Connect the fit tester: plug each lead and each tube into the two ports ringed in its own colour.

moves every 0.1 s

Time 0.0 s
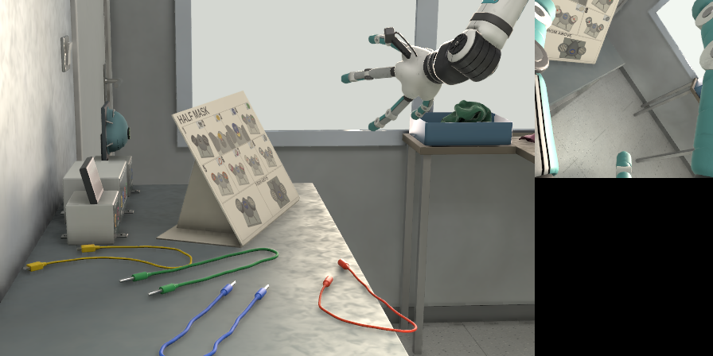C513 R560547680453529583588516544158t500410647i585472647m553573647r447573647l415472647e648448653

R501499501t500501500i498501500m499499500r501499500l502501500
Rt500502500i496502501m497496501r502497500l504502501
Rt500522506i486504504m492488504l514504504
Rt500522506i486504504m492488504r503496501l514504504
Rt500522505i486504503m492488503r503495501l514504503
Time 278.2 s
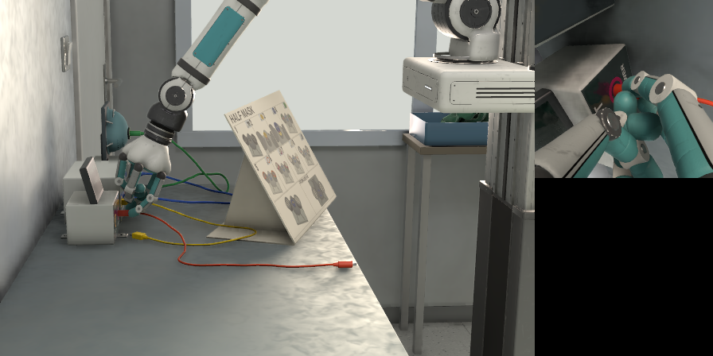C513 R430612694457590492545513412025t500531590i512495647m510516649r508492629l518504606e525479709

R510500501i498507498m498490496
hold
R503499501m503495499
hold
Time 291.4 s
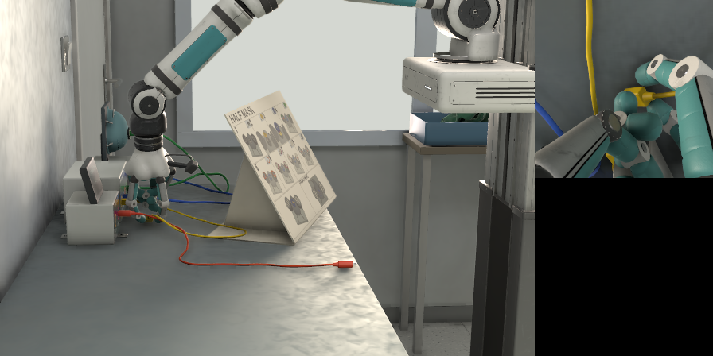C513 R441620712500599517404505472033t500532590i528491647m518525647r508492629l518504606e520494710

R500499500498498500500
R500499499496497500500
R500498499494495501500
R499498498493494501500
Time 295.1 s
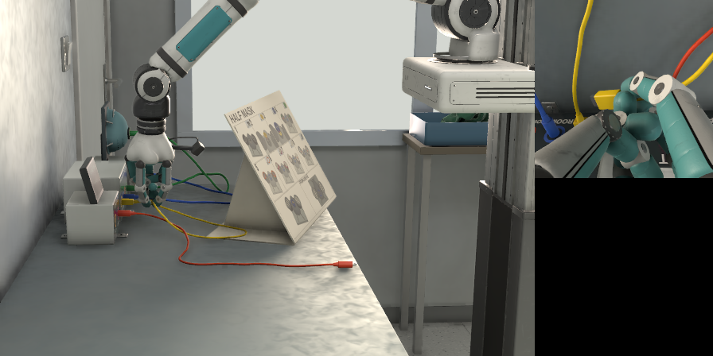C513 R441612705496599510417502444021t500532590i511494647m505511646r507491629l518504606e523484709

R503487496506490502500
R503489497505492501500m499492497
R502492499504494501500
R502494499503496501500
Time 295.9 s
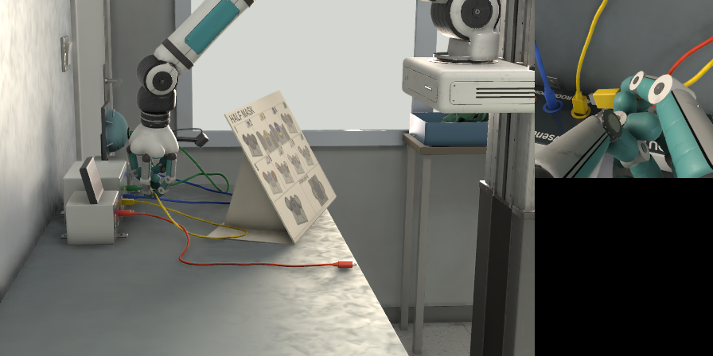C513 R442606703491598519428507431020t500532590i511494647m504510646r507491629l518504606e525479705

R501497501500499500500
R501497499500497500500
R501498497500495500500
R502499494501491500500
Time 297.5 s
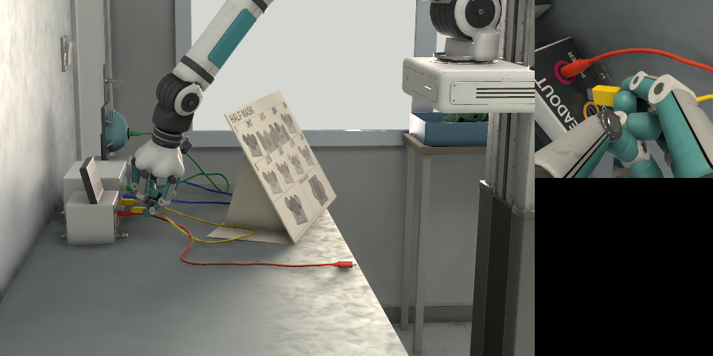C513 R442612683470594515523522405019t500531590i511494647m504510646r507491629l518504606e528478695

R500506494501485502500
R501504497501490502500
R501502498501493501500
R501501499500496501500
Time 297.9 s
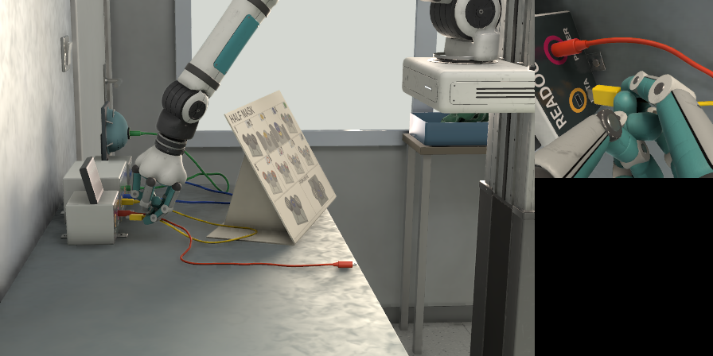C513 R441614681466593511537524411020t500532591i512494647m504510646r507491629l518504606e528479695

hold
hold
hold
R500498501501499500500
R500499500502497499500
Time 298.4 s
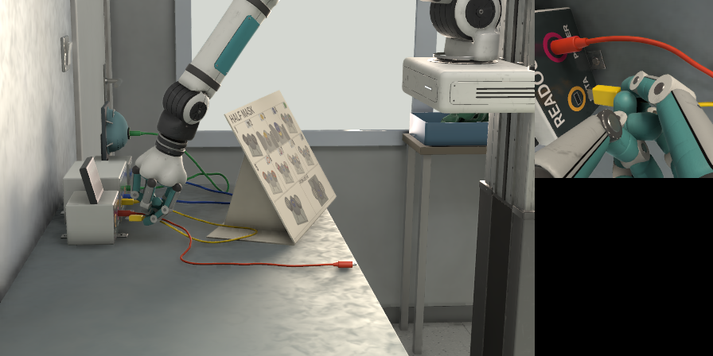C513 R441614681465593510540525412019t500531590i512494647m504510646r507491629l518504606e528479695

R499500500503495498500
R498500500505494498500
R498500500505492499500
R497500499505492499500
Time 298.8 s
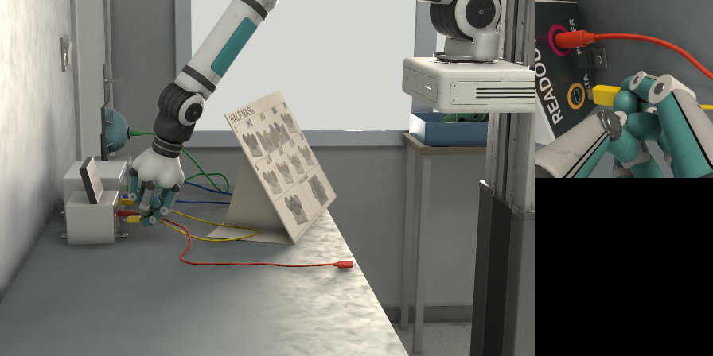C513 R440615680466593513549529418020t500532591i512494647m504510646r507491629l518504606e527481694

R495499499504495499500
R495499500502497500500
R497499501
R499499501500500500500
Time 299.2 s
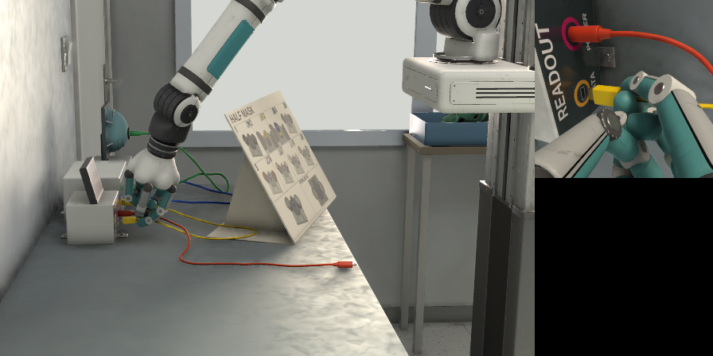C513 R438615680466593515553532422020t500531590i512494647m504510646r507491629l518504606e527483693

hold
hold
R500498500
R499498500
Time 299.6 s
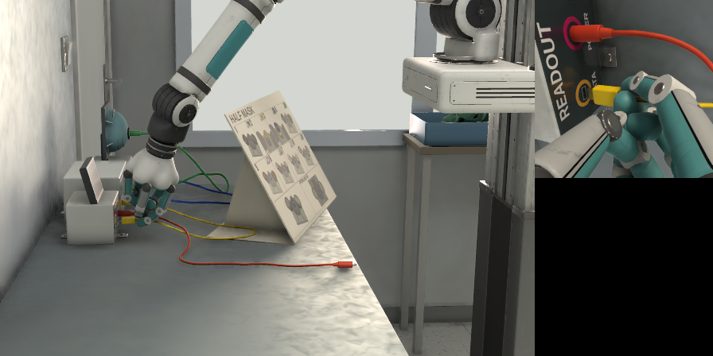C513 R438615680466593515553532421020t500532591i512494647m504510646r507491629l518504606e527483693

R498498501
R496498501
R495498501
R495498500
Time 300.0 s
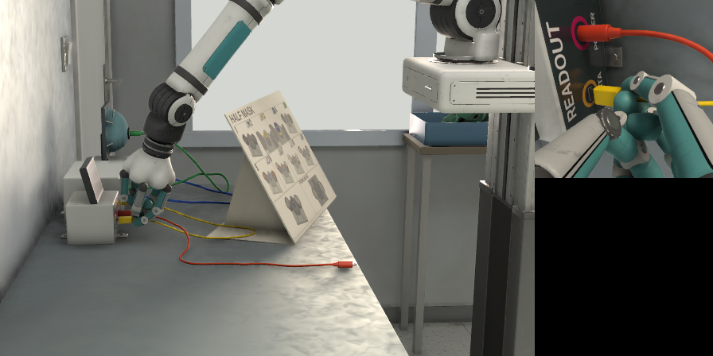C513 R436615680467593515553532422020t500531591i512494647m504510646r507491629l518504606e526484693

hold
R498498500
hold
hold
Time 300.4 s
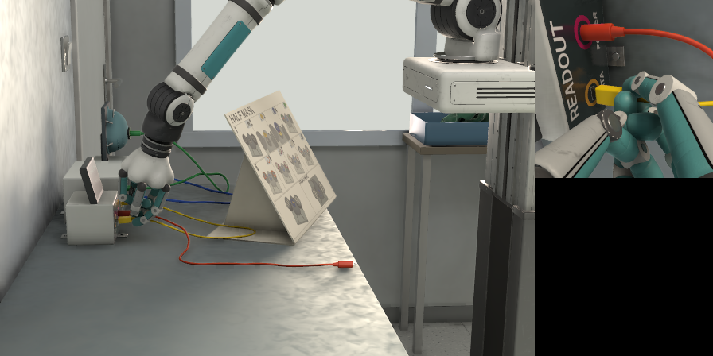C513 R436614679467593515553532421020t500532590i512495647m504510646r508492629l518504606e526485693

R496498500499499502500
R494497500499499504500
R493496501499500506500
R493496500498500508500
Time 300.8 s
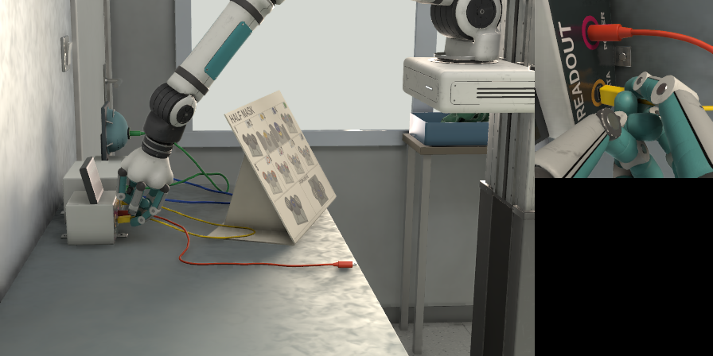C513 R434614680463592514552533421021t500532591i513496648m505511647r508492629l518504606e526484693

R493496500497499509500
R492495499497499509500i489502495
R490494498498499506500m497491496
R488493498499499504500i488501494m495490494
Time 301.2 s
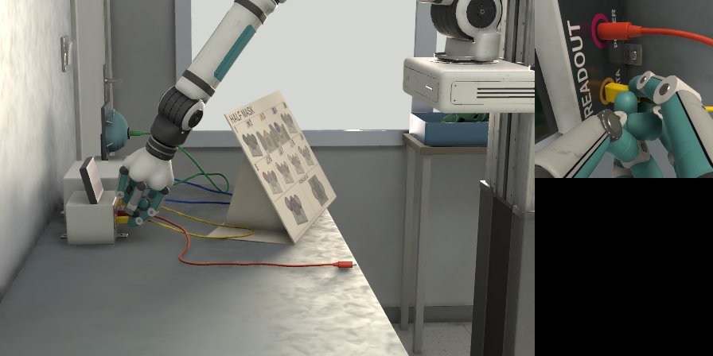C513 R432613679454588512549536421024t500532590i518498649m510514649r508492629l518504606e527483694

R486493498m493490494
R486495498i485501493m494489494
R487495499
hold
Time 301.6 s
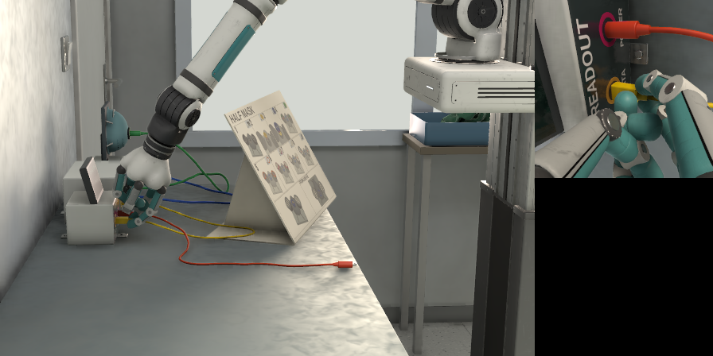C513 R431613679454588512549536421027t500532591i522501650m514516650r508492629l518504606e526484694

hold
hold
R492496499
R496497500
R501498500
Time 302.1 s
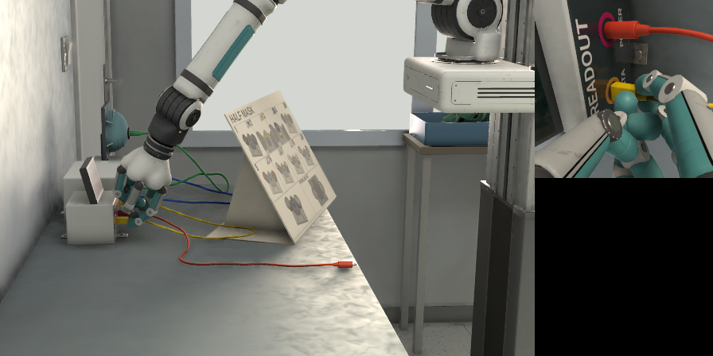C513 R431613679454588512549536421026t500531590i521500650m513516650r508492629l518504606e526484694

R506499501
R507499501
R507498501i487503494m497490495
R505497501i490505495m501492497
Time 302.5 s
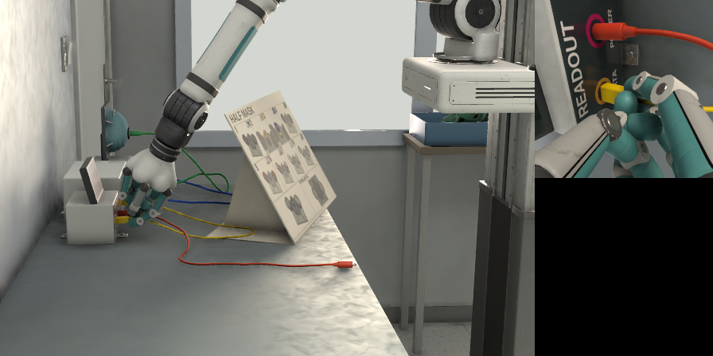C513 R434614679453587511549537421021t500532591i514496648m506511647r508492629l518504606e527482694

Ri492507496m503493498
Ri493508495
hold
Ri506498501m503505501
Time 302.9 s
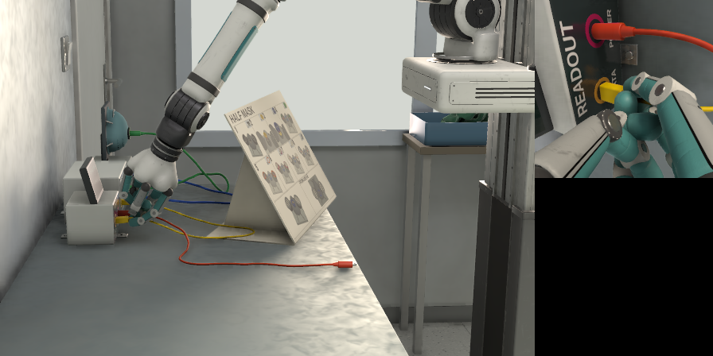C513 R434614679452587511549537421021t500531590i513495648m505511647r508492629l518504606e527481694

Ri506498500
Rm504505500
Ri505498500m504505500
Ri504499500m505504500
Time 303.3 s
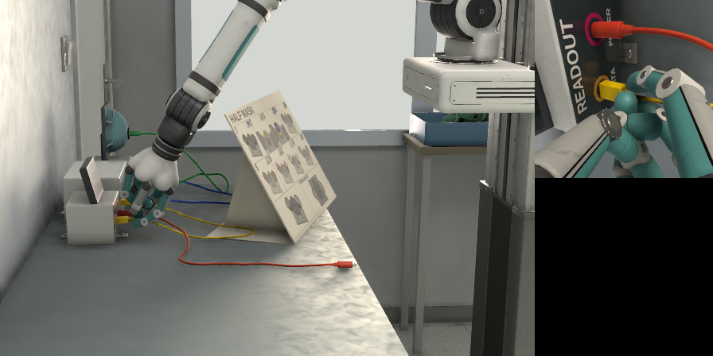C513 R434613679452587511549537421026t500532591i519493648m510517647r508492629l518504606e528481694

Ri502499499m504502500
Ri501500499
Rm501500499
Ri501500499
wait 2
Ri506498500m504505500
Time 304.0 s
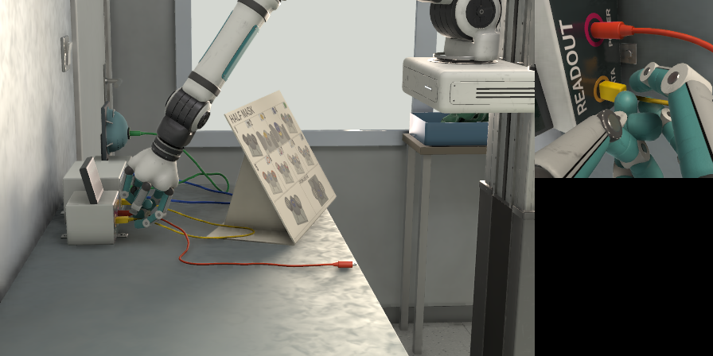C513 R434614679452587511549537421028t500532590i521493647m513518647r508492629l518504606e527481694

hold
Ri507498500m504505500
Rm503504500
hold
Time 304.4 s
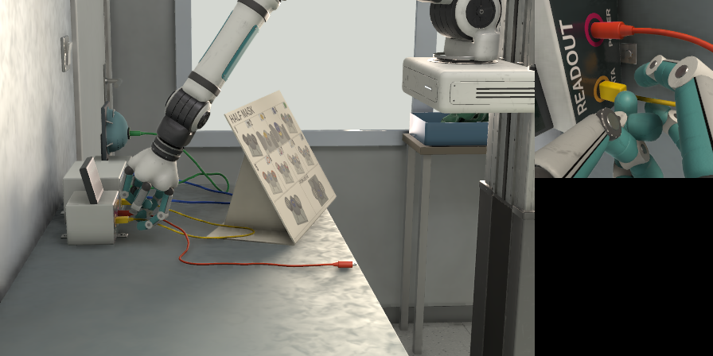C513 R434614679452587511549537421032t500532591i528491646m517524646r508492629l518504606e527481694

hold
hold
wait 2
R503494500
R506489498
